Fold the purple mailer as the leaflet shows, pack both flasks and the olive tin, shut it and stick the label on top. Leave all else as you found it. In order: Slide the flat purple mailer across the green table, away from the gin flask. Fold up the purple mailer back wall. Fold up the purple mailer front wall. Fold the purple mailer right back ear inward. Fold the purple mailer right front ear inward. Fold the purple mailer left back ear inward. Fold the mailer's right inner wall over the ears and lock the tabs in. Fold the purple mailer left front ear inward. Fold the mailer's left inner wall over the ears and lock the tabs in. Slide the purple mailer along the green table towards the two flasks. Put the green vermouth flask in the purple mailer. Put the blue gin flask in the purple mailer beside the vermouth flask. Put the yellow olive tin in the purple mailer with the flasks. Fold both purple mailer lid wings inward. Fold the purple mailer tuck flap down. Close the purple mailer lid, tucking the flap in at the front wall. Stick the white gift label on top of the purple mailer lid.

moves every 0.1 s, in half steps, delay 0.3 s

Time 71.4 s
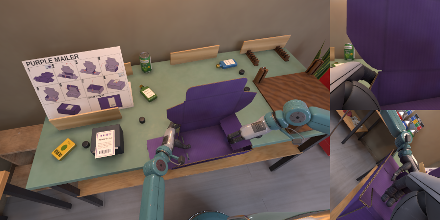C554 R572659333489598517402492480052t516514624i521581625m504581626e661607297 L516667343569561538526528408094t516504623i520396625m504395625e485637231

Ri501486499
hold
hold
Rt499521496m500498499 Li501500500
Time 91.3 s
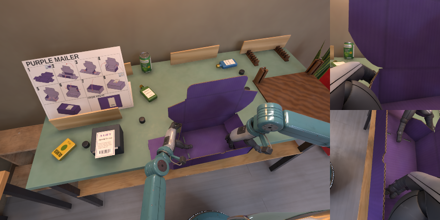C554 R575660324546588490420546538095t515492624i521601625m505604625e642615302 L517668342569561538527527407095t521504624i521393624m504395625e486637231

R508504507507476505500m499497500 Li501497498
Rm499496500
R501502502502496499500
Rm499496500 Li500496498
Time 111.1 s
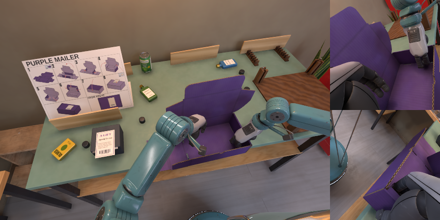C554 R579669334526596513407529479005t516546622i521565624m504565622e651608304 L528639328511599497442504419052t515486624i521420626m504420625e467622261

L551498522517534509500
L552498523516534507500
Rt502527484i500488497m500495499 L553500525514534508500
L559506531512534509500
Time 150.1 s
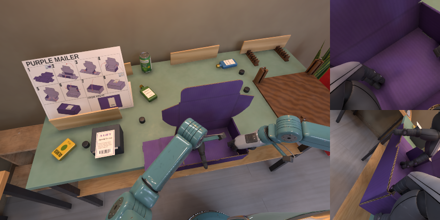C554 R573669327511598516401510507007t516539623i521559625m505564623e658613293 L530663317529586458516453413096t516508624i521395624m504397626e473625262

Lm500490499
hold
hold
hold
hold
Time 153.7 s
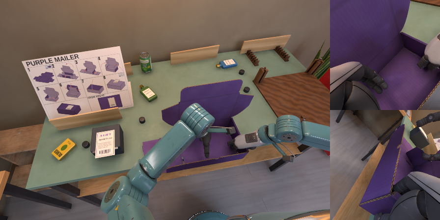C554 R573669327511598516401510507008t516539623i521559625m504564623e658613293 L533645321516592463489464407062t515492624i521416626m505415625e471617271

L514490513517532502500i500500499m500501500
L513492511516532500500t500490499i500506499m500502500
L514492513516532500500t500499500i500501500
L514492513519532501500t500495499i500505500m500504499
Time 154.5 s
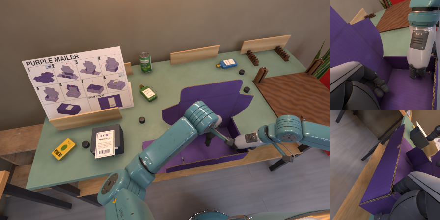C554 R573669327511598516401510507008t516539623i521559625m504564623e658613293 L539642327501599485445488417047t515483624i521422625m504420625e469614274

L513494511519534501500
L514492513519532501500
L512492514516532500500
L512494514516532500500
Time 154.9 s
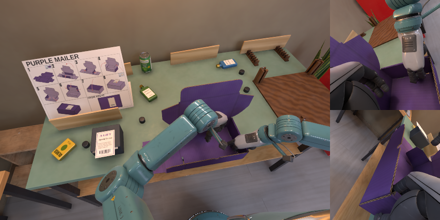C554 R573669327511598516401510507008t516539623i521559625m504564623e658613293 L541640330498600497426497433052t515486624i521420625m504419625e468612276

L515496514516534500500
L527504519514534501500
L542516527510534501500
L555530533503530501500
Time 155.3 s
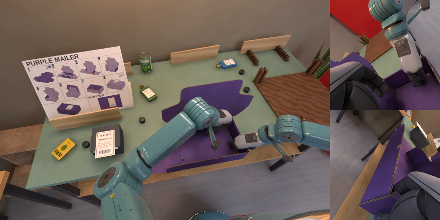C554 R573669327511598516401510507008t516539623i521559625m504564623e658613293 L544639334499599511412504452052t515486624i521420625m504419625e467610278

L562536536498526501500
L552532531497518499500
L537524521497512499500
L518512511500506500500
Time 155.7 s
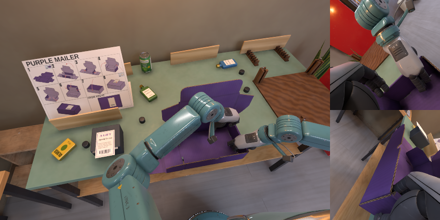C554 R573669327511598516401510507008t516539623i521559625m504564623e658613294 L554643340501599516403505475052t515486624i521420625m504419625e478608285

L506502503
L500500500
hold
L500504500
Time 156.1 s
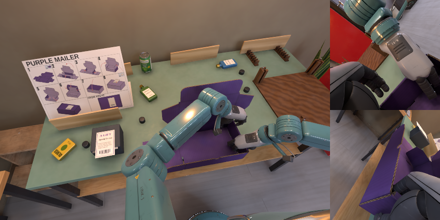C554 R573669327511598516401510507008t516539623i521559625m504564623e658613294 L561647344503599514402505483052t515486624i521420625m504419625e484608287

L500514500
L498524501
L498526501
L500520500
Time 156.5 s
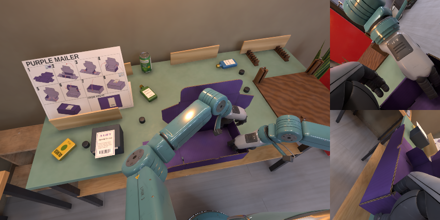C554 R573669327511598516401510507008t516539623i521559625m504564623e658613293 L561648344503599515402505482052t515486624i521420625m504419625e484608287

L497516499
L495518498
L493522499
L492526498i501502501
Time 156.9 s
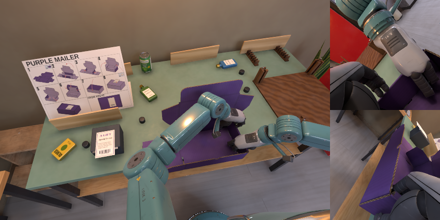C554 R573669327511598516401510507008t516539623i521559625m504564623e658613293 L561652344504599515402506483052t515486624i521419625m504419625e484610286

L489528497
L487530498m500500502
hold
Lm501501502
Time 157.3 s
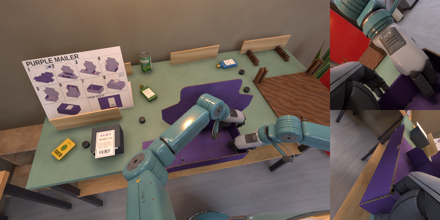C554 R573669327511598516401510507008t516539623i521559625m504564624e658613293 L561652344506599516402508483052t515486624i521418625m504419624e484610285

L490530499i501503500
Li501504500m500501502
Li500504500m500501503
hold
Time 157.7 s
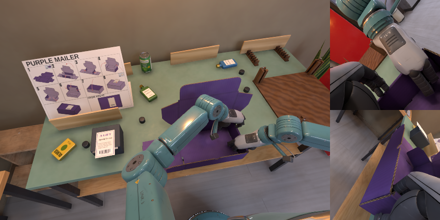C554 R573669327511598516401510507008t515539623i521559625m504564624e658613293 L561652344507598516402509483053t515486624i521418626m504419624e483611285

Li500504500
Li500505500
hold
hold
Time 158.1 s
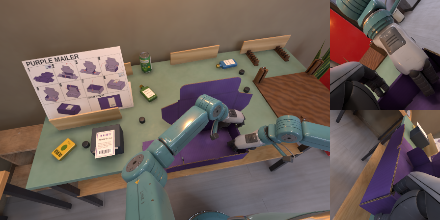C554 R573669327511598516401510507008t515539623i521559625m504564624e658613293 L561652344507598517402510483052t515486624i521419626m504420625e483611285

L487532498
L486536496
L485538497i500505500
L485538497m500499503
L485540497i500506500
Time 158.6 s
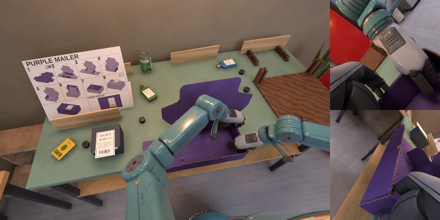C554 R573669327511598516401510507008t515539623i521559625m504564624e658613293 L561652344507598517402510483052t515486624i521419626m504420625e483611285

Li500507499
hold
hold
hold
Rt502514495i500488495m500497499 Li501508499
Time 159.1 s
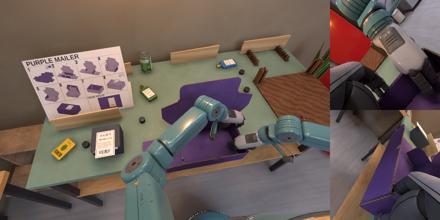C554 R573669327511598516401510507008t515539623i521559625m504564624e658613293 L561653344508598517402511483052t515486624i521418625m504420625e483611284

Rt503524489i499481492m500494498
Rt504528486i499478490m500492497
R499500503501500497500 L485538497
R497500504502500492500m501493498 Li500509499
R497502504502500487500 Li500509500
R497502504503500485500m501494498
R497504504503500485500 Lm501499503
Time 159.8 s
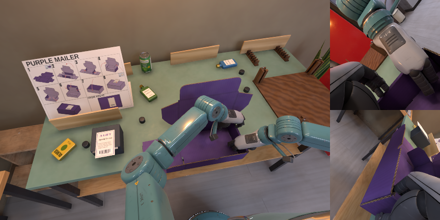C554 R573669327513598517401512506005t514540623i519558624m503563623e657613294 L561653344508598518402511483052t515486624i521418625m504420625e483611284

R499504503501502490500 Li501510499
Lm501499503
Li500511499
hold
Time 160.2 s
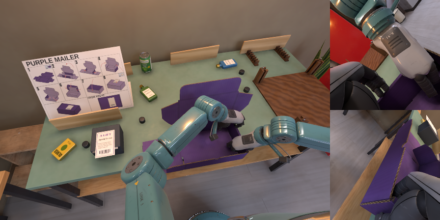C554 R573669327522596518402521507005t514540623i519558624m504562623e653614296 L561652344508598518402511483053t515486624i521418626m504420625e483611284

hold
Rt505522490i501483493m500497499 Li500511499m500498503
Rt504515494i501488496m500499500
R502502503497500504500t504511496i501491497m499500500 Li500512499
R504502503497500511500t503508498i499493498m499501501
R504500503497500515500t502506498i500494498m500502501
R504500503496500514500t502505499i500495499
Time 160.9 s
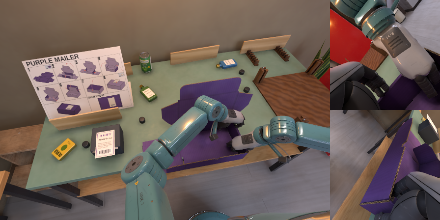C554 R573669327521596518402520507006t515539624i521558625m504563624e654614296 L561652344508598517402511483052t515486624i521418626m504420625e483611284

R501500502498500508500t501504498 Li500513498
Rt501503499i499496499
Rt500502499
Lm500497503
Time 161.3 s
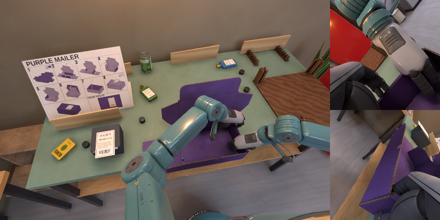C554 R573669327512598516401511507008t516539624i522559625m504565625e658613294 L561652344508598517402511483052t515486624i521419626m504420625e483611284

hold
Li500513498
Rt501501500i500498499m500501500 L485538497
L487534498i500514498m500496503
L490528499
Ri500497499 L493520499
L495512498
L496504497m500494503
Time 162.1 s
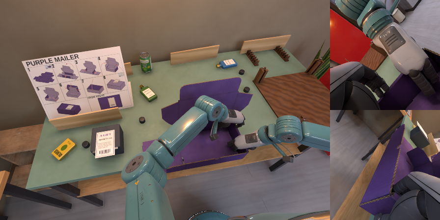C554 R573669327512598516401511507010t515538624i521560625m504566625e658613294 L561652344507598517402510483051t515486624i521419625m504421625e483611285

L497494499
Rt500502499i500497499 L496484500
Rt500503499m500499500 L498474501i499502500m500502498
Rt502505499 L499482498i500491501m500504497
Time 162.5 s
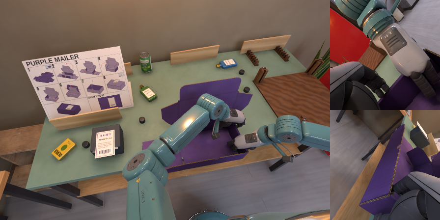C554 R573669327511598516401510507010t516539624i521560625m504566625e658613294 L561652344504599515402507482051t515486624i521425625m504417628e484610286

L500494500i500489502
Li500491501
Rt502505498 Li500495501
Rt502507498i499497500m500497500 L496500497t500502500i500496500m500498500
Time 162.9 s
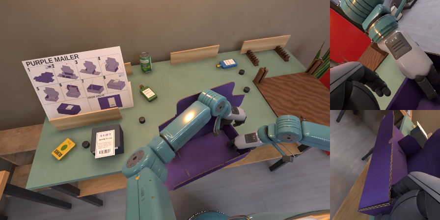C554 R573669327512598516401511507010t514538624i522559625m504567625e658613294 L561648344503599515402505482049t515486624i521427624m504419626e484609287

Ri499497499m500497499 L480494488499494503500t500508500i500492500m500492500
L460488479497486504500t500513500i500487500m500487500
Rt503507498 L441482469498478505500
L428482462497476506500
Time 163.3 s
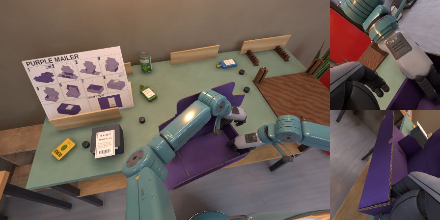C554 R573669327512598516401511507009t514538624i521559625m504567625e658613294 L560648344502599515402505482054t515487624i521419625m504419625e482609286

L423496461498478505500
L422514463498484505500
L425536469497492504500
L431552475
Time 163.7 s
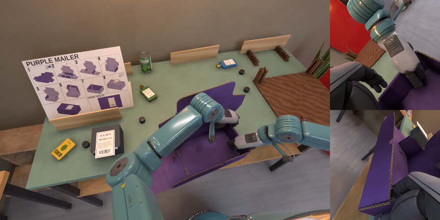C554 R573669327512598516401511507009t515538624i521559625m504566625e658613294 L546644337496599513406501467077t515499624i521407626m504407625e469610279

L445564480
L461570488500500500500
L478572494
L491568500
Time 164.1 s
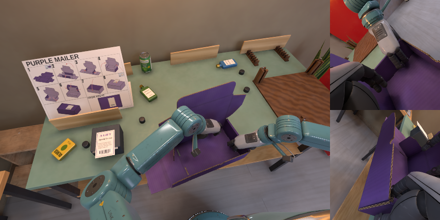C554 R573669327512598516401511507009t515539624i521559625m504566625e658613294 L531653330494599512408499462078t515500624i521407626m504407625e458611268

L499556503
L499542503
L499522503
L498512501
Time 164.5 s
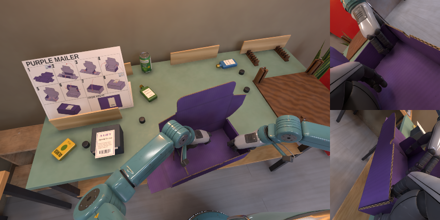C554 R573669327512598516401511507009t515539624i521559625m504566625e658613294 L527669329494599512408499462078t515500624i521407626m504407625e459615264

L499510507499504503500
L500510516499508503500
L501512522497512504500
L501512527498516505500i500498500
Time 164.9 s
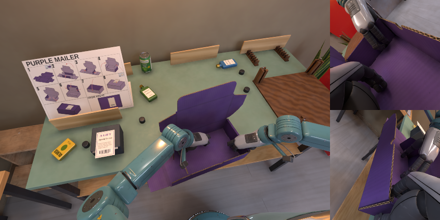C554 R573669327512598516401511507009t515539624i521559625m504566625e658613294 L527670330495599513407500462078t515500624i521407625m504407625e460615264

L502512529498516505500
L502512529498516505500i499497500e520488535
L500512525498514505500
L500512521498512505500i499496499
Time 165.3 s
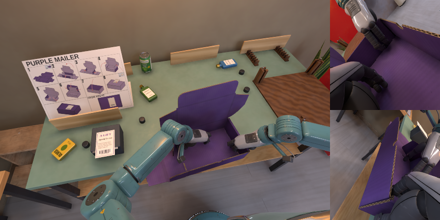C554 R573669327512598516401511507008t515539624i521559625m504565624e658613294 L528670334497599514404501472077t515500624i522409626m504407625e462614269

L500512512
Li498496499
Li498497500
hold
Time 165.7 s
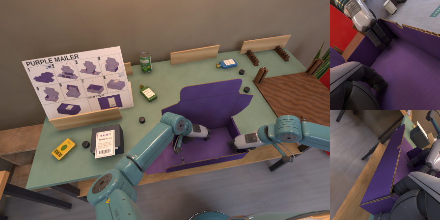C554 R573669327512598516401511507008t515539624i521559625m504564624e658613294 L528670339498599513402501482078t515500624i522407625m504407625e465612274

Rt502505498
Rt500502500i500499500
Rt500499500i500501500m500501500
Rt500499500i500501500m500502500
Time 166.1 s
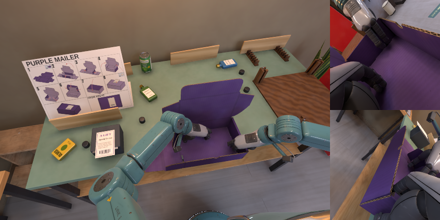C554 R573669327512598516401511507009t515539624i521560625m504564624e658613294 L528670339498599513402500482079t515500624i520405625m504407625e465612274

Rt500498500i500502500m500503500 Li500500501
Rt500498500i500503500m500503500
Rt500492500i500506500m500506500
Rt500489500i500506500m500506501
Rt500490500i500505500m500504501
Rm500500501 Li500500499
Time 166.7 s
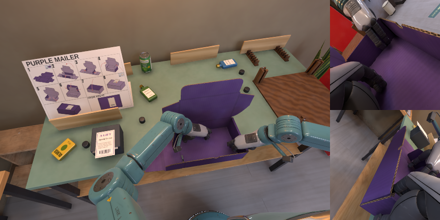C554 R573669327512598516401511507014t515536624i521563625m504568624e658613294 L528670339498599513402501482079t515500624i521406626m504407625e465612274

Rm500498500
Rm500497500 Li501501499
hold
Li501502501
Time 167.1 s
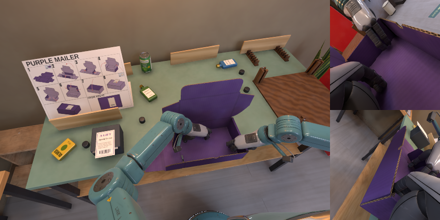C554 R573669327512598516401511507030t515526624i521569625m504572625e658613294 L528670339498599513402501482079t515500624i521406625m504407625e465612274

Li500502501
hold
Li500502501
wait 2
Rt500493500i500506500m500506500
Rt500488500i500512500m500511500 Li500502500
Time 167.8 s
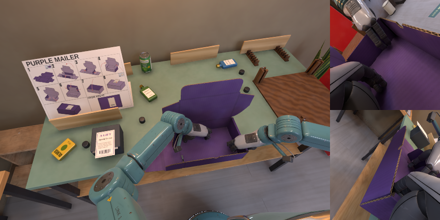C554 R573669327512598516401511507029t515525624i521569625m504569625e658613294 L528670339498599514402501482079t515500624i521406626m504407625e465612274

hold
hold
hold
Ri500502500
Li500503501
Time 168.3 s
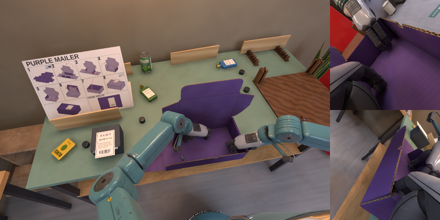C554 R573669327512598516401511507049t515515624i521579625m504579625e658613294 L528670339498599514402501482079t515500624i521406625m504407625e465612274

hold
R499492507499496503500i501502500
R499474514496490505500
R498458522495486507500i500500501
R498454524495484507500i500499500
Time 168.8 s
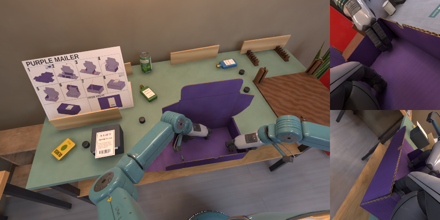C554 R573668327511598516401510506052t515513624i521581625m504580625e658613294 L528670339498599514402501482078t515500624i521406626m504407625e465612274

R499452526495482507500 Li500503500
R499452526493482508500
R505454525492486507500
R518456524489490504500 L497510499
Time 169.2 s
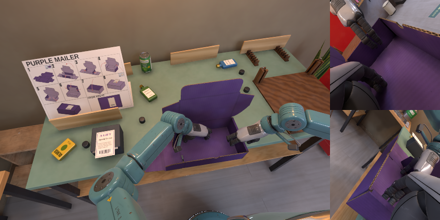C554 R573659332504599513400505494052t515513624i521581625m504580625e659607299 L528670339498599514402501482078t515500624i521407626m504407625e465612274

R529470518488492502500
R533492514489496501500
R527510508
R514522504
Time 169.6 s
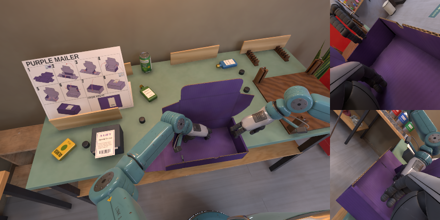C554 R576650336499600506401500485052t515513624i521581625m504580625e660603302 L528670339498599514402501482078t515500624i521406625m504407625e465612274

R504522503499502498500
hold
Rm500501501
hold
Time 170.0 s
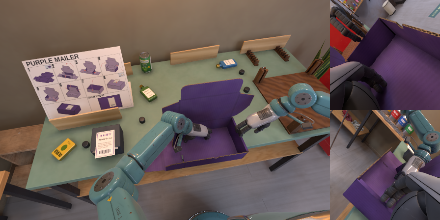C554 R579652337498600504401499485052t515513624i522580625m504580624e661603301 L528670339498599514402500482078t515500624i521406625m504407625e465612274

Ri499501501 Li501503501
R504520503m500502502
R505532502
R506540503500500496500
hold
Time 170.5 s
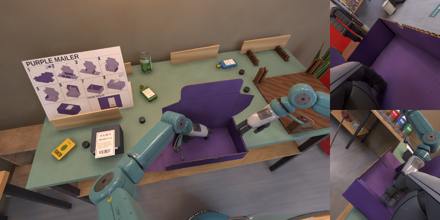C554 R579652337497600503401498485052t515513624i522580625m504580625e661603301 L528670339498599514402500482078t515500624i521406625m504407625e465612274

Rm499503502 Li501504500
Rm499503503
hold
R508534502m499504503
